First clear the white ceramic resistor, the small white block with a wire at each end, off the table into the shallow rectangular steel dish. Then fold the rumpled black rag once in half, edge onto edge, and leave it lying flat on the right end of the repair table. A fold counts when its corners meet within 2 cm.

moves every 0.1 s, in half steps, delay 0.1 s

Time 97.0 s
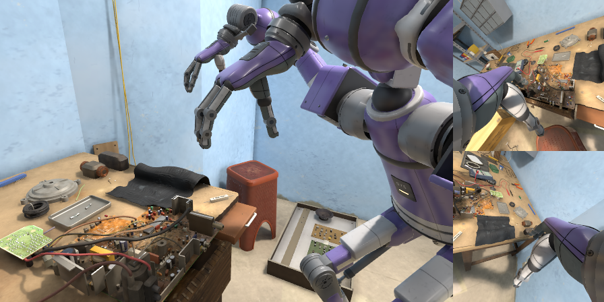C521 R484527454500600500405500469096t515488623i521606624m504606625r487607622e564500506 L503531351500600500595500531096t515512623i521394624m504394625r487393622e556506293

hold
R499506503t500506501i500494501m500494500r500494500
R498518507t500511501i500489501m500488500r500488500
R500520506t500511501i500488501m500488500r500488500
Rt500512500i500488500m500488500r500488500
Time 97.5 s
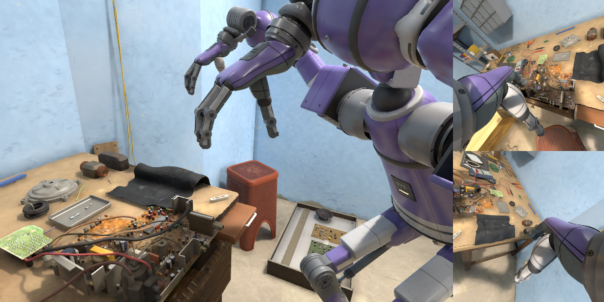C521 R484529455500600500405500469087t515496624i521597626m504598625r488598622e564502506 L503531351500600500595500531096t515512623i521394624m504394625r487393622e556506293

Rt500512500i500489500m500488500r500488500
Rt500512500i500489500m500488500r500488500
Rt500513500i500489500m500488500r500488500
Rt500511500i500488500m500488500r500488500
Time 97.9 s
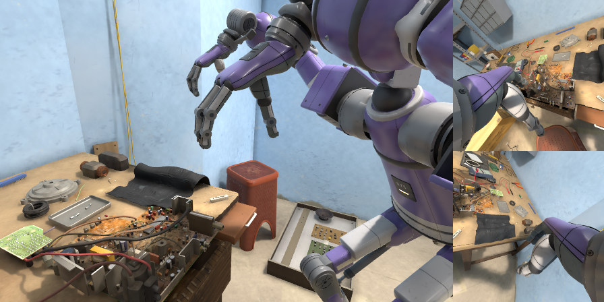C521 R484530455500600500405500469059t515510624i521583626m504584625r488584622e564503507 L503531351500600500595500531096t515512623i521394624m504394625r487393622e556506293

R498502501t500510500i500488500m500488500r500488500
R498512505497496499500t500509500i500488500m500488500r500488500
R496526508494490496500t500509500i500494500m500495500r500495500
R497538510491482493500t500501500m500498500r500496500
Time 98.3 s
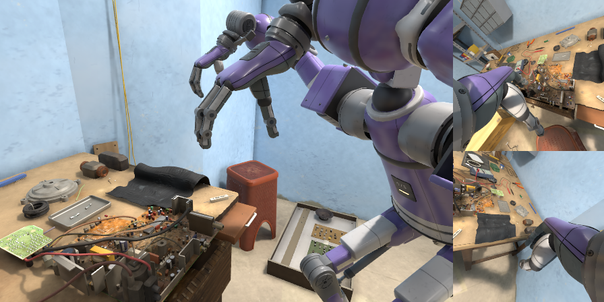C521 R483532456501600498406500466030t515523624i521568626m504568625r488568622e563506508 L503531351500600500595500531096t515512623i521394624m504394625r487393622e556506293

R495554504488474492500t501507498i500494498m500497499
R491566493488466492500t500501500i500498500m500498500e466576517
R490576474486458492500t500505499i500497499m500499499e451590512
R489582453485448493500t501513497i500493499m500497499e437598502
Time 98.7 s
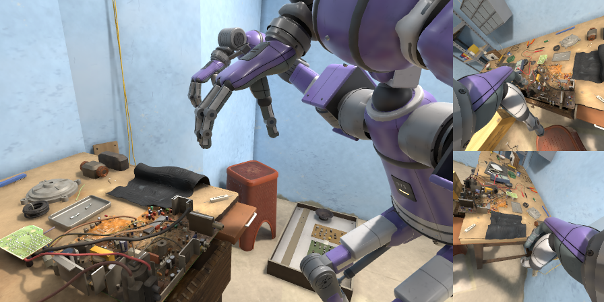C521 R482543455507599491414502448023t515527624i521565625m504566625r488567622e559516511 L503531351500600500595500531096t515512623i521394624m504394625r487393622e556506293

R489582430486438497500t500499500i500501500m500500501e424590490
R492578405489428500500t500506499i500497500m500498500e409586472
R497570384491422503500t499494502i500505501m500501501e398572455
R504558373493420509500e397552442
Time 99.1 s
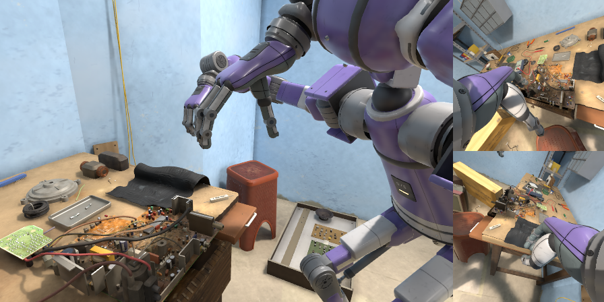C521 R481561435515598488452496412016t515532623i521562625m504565625r488567622e539539506 L503531351500600500595500531096t515512623i521394624m504394625r487393622e556506293

R511544370497418514500e400534433
R518536372499420515500e406518426
R521526385502428516500e419504426
R523520402502434516500e430490428
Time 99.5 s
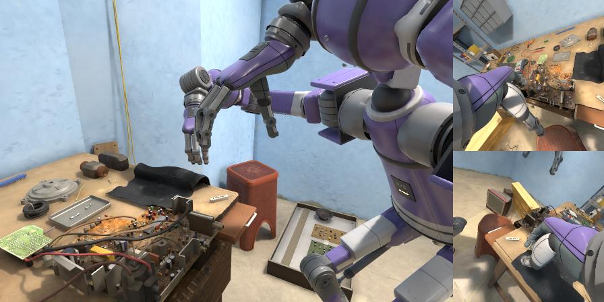C521 R484568412511599493501493400022t515529624i521565625m504566625r488567622e523543495 L503531351500600500595500531096t515512623i521394624m504394625r487393622e556506293

R523516419504442516500e444484436
R519510437503454514500e460480449
R516508456504466511500e469482458
R510504475503478507500e481488473
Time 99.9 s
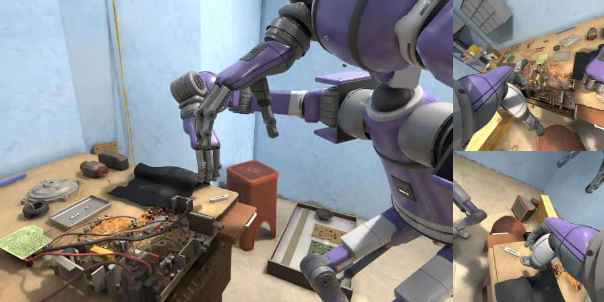C521 R488571396501600499542499409022t515528624i521565625m504566625r488567622e510539479 L503531351500600500595500531096t515512623i521394624m504394625r487393622e556506293

R504502488e491496486
Re499498498
R500500500
hold
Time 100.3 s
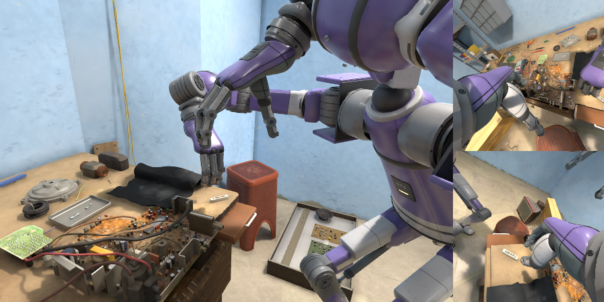C521 R489571394500600500545500411022t515528624i521565625m504566625r488567622e509539477 L503531351500600500595500531096t515512623i521394624m504394625r487393622e556506293

hold
hold
R508512504
R515524507
R521536509
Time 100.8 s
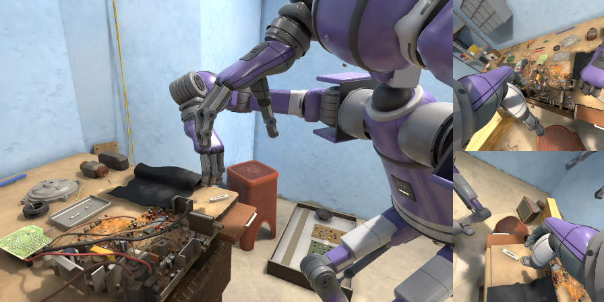C521 R489572395500600500545500411022t515528624i521565625m504566625r488567622e509539478 L503531351500600500595500531096t515512623i521394624m504394625r487393622e556506293

R521536509
R516532509
R510524505
R505520502
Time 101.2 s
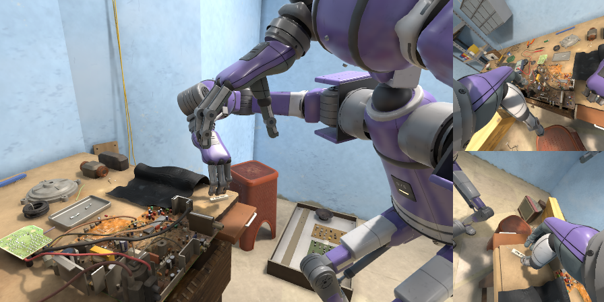C521 R493579397500600500545500411022t515528624i521565625m504566625r488567622e512542482 L503531351500600500595500531096t515512623i521394624m504394625r487393622e556506293

R503518501
R500518500
R500516500
R500510500
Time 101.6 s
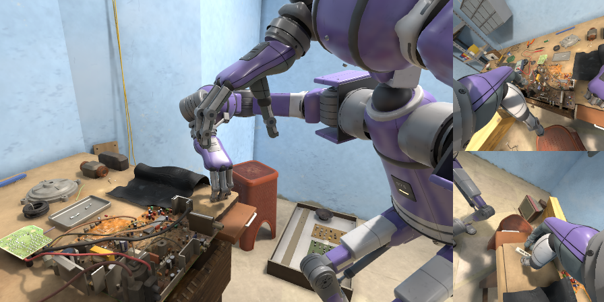C521 R494583397500600500545500411022t515528624i521565625m504566625r488567622e512543482 L503531351500600500595500531096t515512623i521394624m504394625r487393622e556506293

hold
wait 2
R500502500
R500506500
R500508500
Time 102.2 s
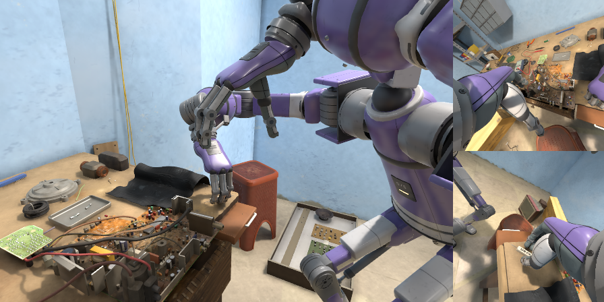C521 R494585397500600500545500411022t515528624i521565625m504566625r488567622e512544482 L503531351500600500595500531096t515512623i521394624m504394625r487393622e556506293

R498508501
R500500500
Rt500499500
hold
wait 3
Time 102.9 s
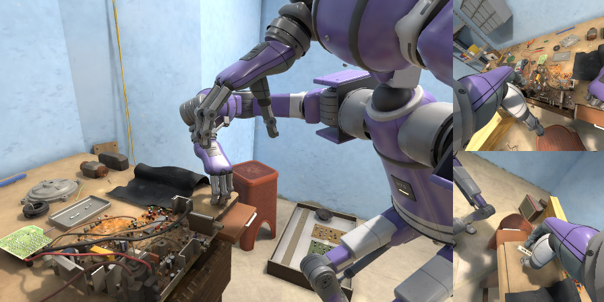C521 R494585397500600500545500411023t515528624i521566625m504566625r488567622e512544482 L503531351500600500595500531096t515512623i521394624m504394625r487393622e556506293

Rm500499500r500499500
Rt500504500i500496500m500495500r500495500
hold
Rt500504500i500495500m500495500r500495500
Rt500504500i500495500m500494500r500494500
Rt500504500i500495500
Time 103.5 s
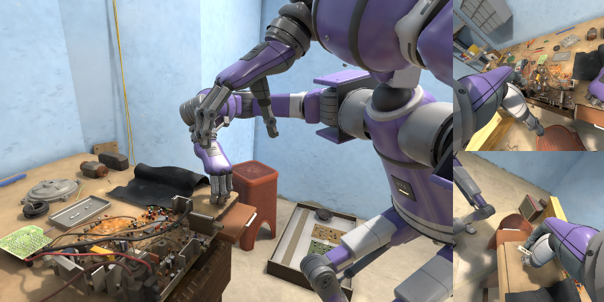C521 R494585397500600500545500411014t515531624i521561625m504561626r488561622e512544482 L503531351500600500595500531096t515512623i521394624m504394625r487393622e556506293

Rt500504500i500495500m500494500r500494500
Rt500504500i500495500m500494500r500494500
R498502501t500499500i500499500m500497500r500494500
Rt500505499i500498499m500499499
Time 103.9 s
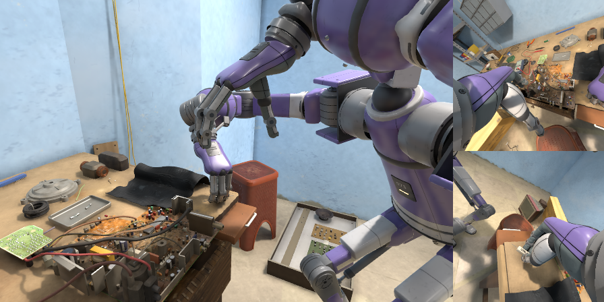C521 R494585397500600500545500411007t515534625i521556626m504555626r487554622e512544482 L503531351500600500595500531096t515512623i521394624m504394625r487393622e556506293

Rt501511496i500496498m500499498
R500502500t501515495i499494497m500498498
Rr500498499
Ri499492497m500496498r500497498
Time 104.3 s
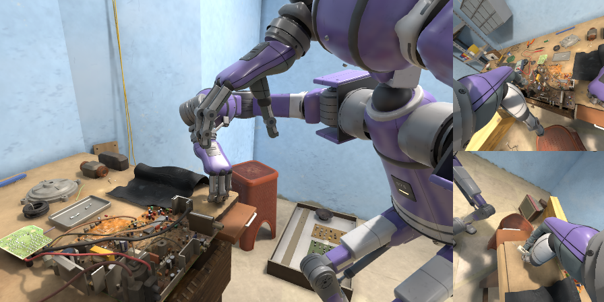C521 R494585397500600500545500411005t516536624i521557625m504555625r487552622e512544482 L503531351500600500595500531096t515512623i521394624m504394625r487393622e556506293

hold
Rr501498499
hold
hold
R500490500500502500500
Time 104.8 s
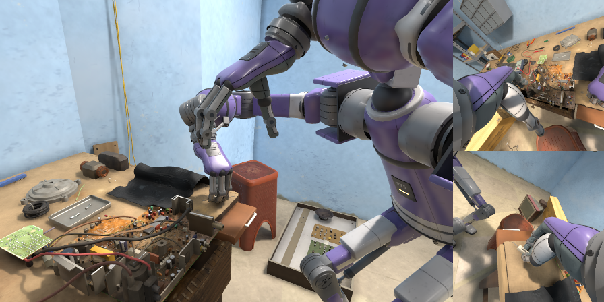C521 R494585397500600500545500411005t516536624i520557625m504555625r488551621e512544482 L503531351500600500595500531096t515512623i521394624m504394625r487393622e556506293

R500474500500504500500
R500458500500510500500t499512496i500491497r500499500
R500454500500522500500
R498454501498530501500
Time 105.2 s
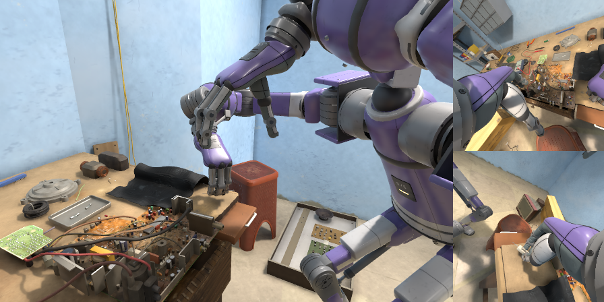C521 R494580397500600500540500408005t516536624i521557625m504555625r488551622e512543483 L503531351500600500595500531096t515512623i521394624m504394625r487393622e556506293

R496454501498532501500
R490458502498532501500
R480464503499532503500
R472472504499536503500
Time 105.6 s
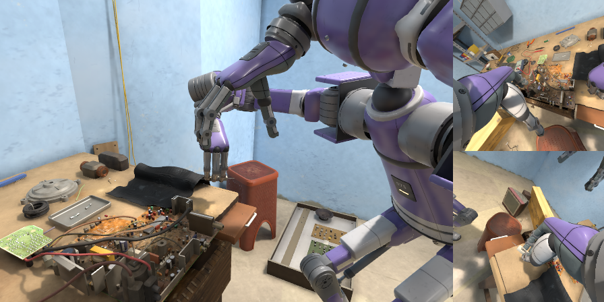C521 R492571397499600499519499402005t516536624i521557625m504555625r488551622e515539486 L503531351500600500595500531096t515512623i521394624m504394625r487393622e556506293

R470480505498538501500
R466488506498538501500e508488510
R462494508499538503500e507488508
R454496509499540503500e507488508
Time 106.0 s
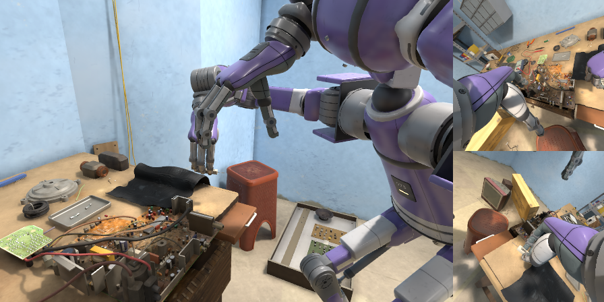C521 R485567398498600498492498400005t516536624i521557625m504555625r488551622e516537488 L503531351500600500595500531096t515512623i521394624m504394625r487393622e556506293

R452496509499538503500e503492503
R450498508498538501500
R451500506498538501500
R448500502499540503500
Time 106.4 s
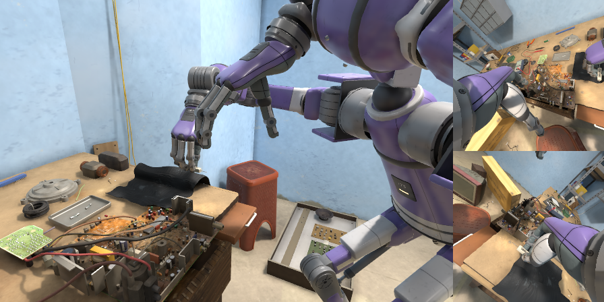C521 R476566400497600498465497406005t516536624i521557625m504555625r488551622e517535489 L503531351500600500595500531096t515512623i521394624m504394625r487393622e556506293

R445500501499540503500
R445502497499538503500
R449504495499538503500
R453504494499538503500
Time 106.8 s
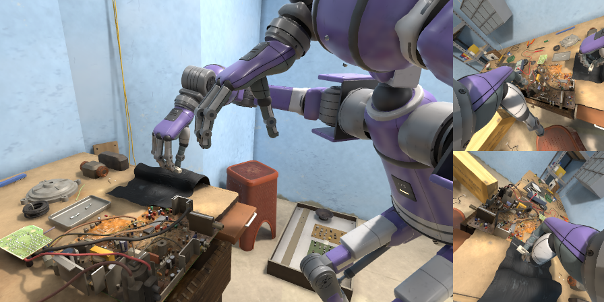C521 R464567400495600498441496420005t516536624i521557625m504555625r488551622e514535486 L503531351500600500595500531096t515512623i521394624m504394625r487393622e556506293

R457504493499540503500
R457504488499540503500
R456506486499538503500
R454508485499538503500e475494460
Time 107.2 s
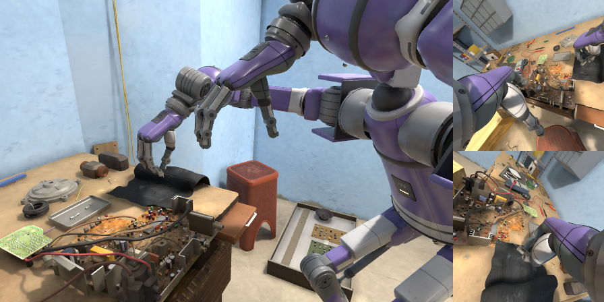C521 R455567398494600499421494440005t516536624i521557625m504555625r488551622e511535481 L503531351500600500595500531096t515512623i521394624m504394625r487393622e556506293

R451510484499540503500t498512496m501497499r500497499e476494460
R451508484499540503500
R451508482499540503500
R451512482499538503500
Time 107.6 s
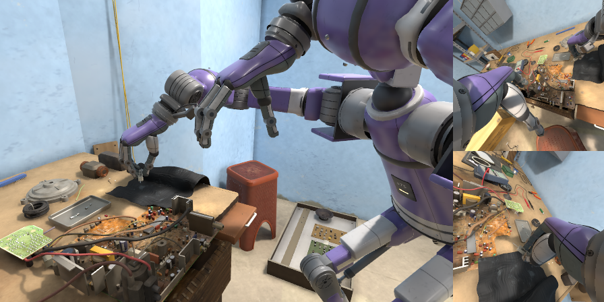C521 R445569394492600500407493464005t515536624i521557625m504555625r487551622e506534472 L503531351500600500595500531096t515512623i521394624m504394625r487393622e556506293

R450512480499538503500
R451510482499538503500
R451508484499538503500
R451510482499540503500e480494429
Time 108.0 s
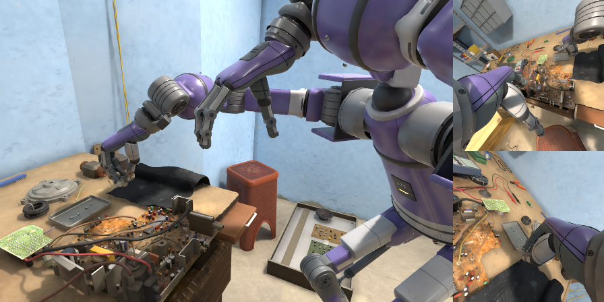C521 R435571391491600501401492491005t514536624i521556625m504556626r487550622e501535460 L503531351500600500595500531096t515512623i521394624m504394625r487393622e556506293

R451510482499540503500
R451508482499538503500
R451506484499538503500
R460508485501532502500
